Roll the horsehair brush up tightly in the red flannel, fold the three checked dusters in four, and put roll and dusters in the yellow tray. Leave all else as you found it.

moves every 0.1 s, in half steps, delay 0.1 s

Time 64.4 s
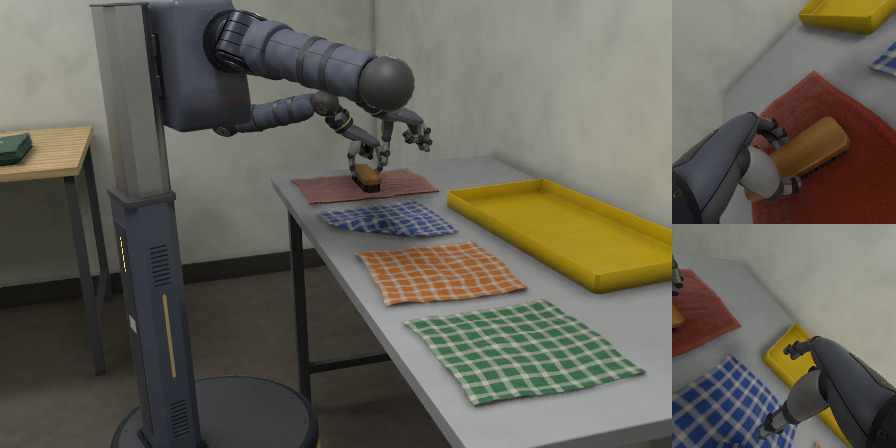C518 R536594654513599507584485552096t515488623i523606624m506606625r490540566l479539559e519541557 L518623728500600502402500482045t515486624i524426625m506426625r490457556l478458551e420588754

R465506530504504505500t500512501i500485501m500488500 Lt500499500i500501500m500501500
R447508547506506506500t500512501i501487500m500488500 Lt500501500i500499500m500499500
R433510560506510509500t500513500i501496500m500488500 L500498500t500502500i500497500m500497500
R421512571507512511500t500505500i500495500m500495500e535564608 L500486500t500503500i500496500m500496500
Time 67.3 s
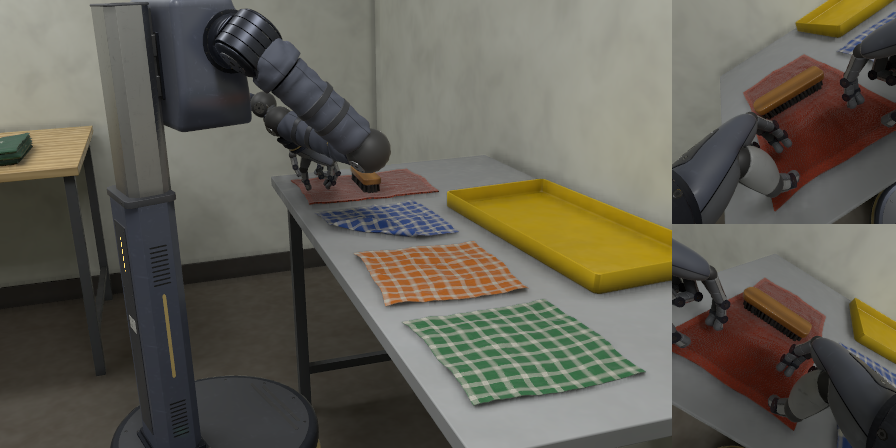C518 R485625700495598521595498532033t515522624i524570625m506570625r490540566l479539560e513584619 L477625736505598479401503487032t515477625i524431625m506430625r490459566l478461559e373575765

R500522500t501515496i499492498m500492497r500500498l500500498 L498522499t500498500i499500500m500501500r500501500
R500520500t500504500i500498500m500498500r500500499l500500499e501502498 L498522499
R500518500t501509498i500496499m500496499r500500498l501500498 L499518502i500499500
Rt499493502i501505501m500505502r500500501l501500501 L500510500
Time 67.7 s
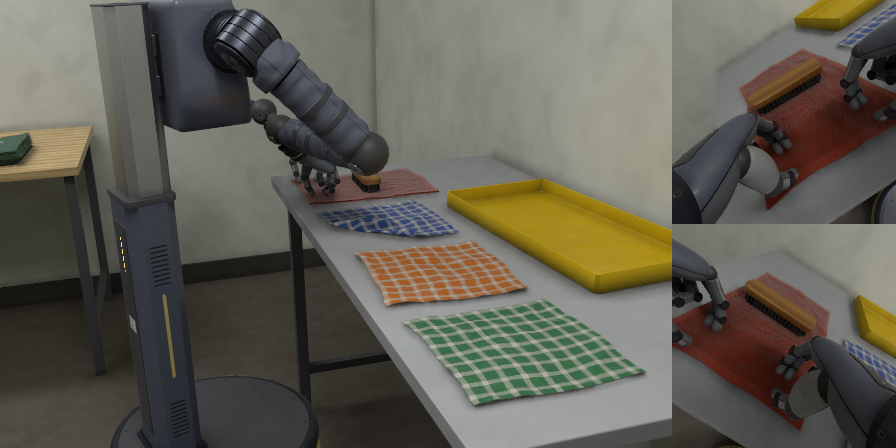C518 R485629700495598521595498532020t516531623i523565624m506565624r490540565l479539558e513585618 L477629736505598478401503487029t515475624i523431625m506432625r490460566l478461559e372577764

R500504500i500504501
Rt499491502m500506502 Lm501499501
Rt499493501m500506502
Rt499492501m500507502 Lt500501500m501499501
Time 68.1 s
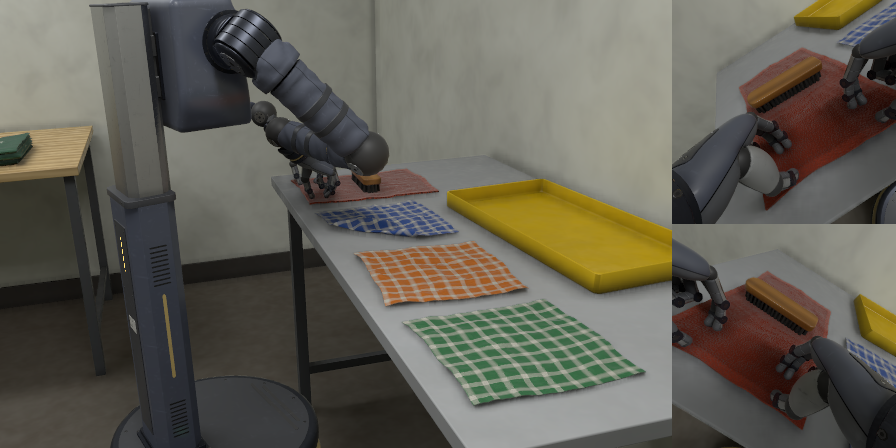C518 R485629701495598521595498532026t515527624i523569625m506567624r490540566l479539559e513585618 L477629736506598479401503487030t515475625i523430625m507432625r490460566l478461559e372577764

R500506500t499492501m500507502 L500508500m500498501
R500508500m500507502 L500510500
R500510500t499492501 L500512500t499500500
R500512500m500508503 L500514500m500497501
Rt500491502
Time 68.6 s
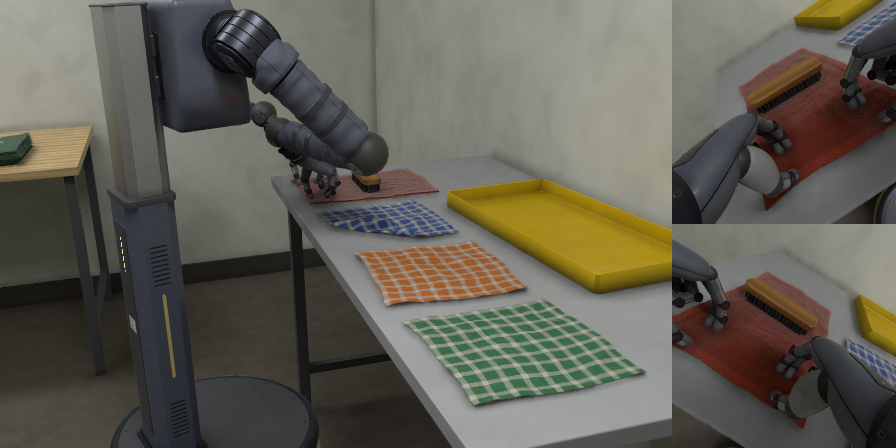C518 R485629701495597522595497532027t515527624i523569625m506567624r490540566l479539559e513585618 L477629736506598479401503487030t515476624i523430625m507432625r490460566l478461559e372577764

Rm500509503
Rt500490502 Lm500496501
Rm500509503
Rt500498501i500496500m500502502 Lt499496500i500503500m500502501
R500508500t500502501i500495500m500498502 L500508500t500495500i500504500m500503501
R501504498t500503500i500495500m500497501 L500504500i500504500m500504501
R504504500t500505500i500495500m500496501 L502504501t500495500i500504500m500505500
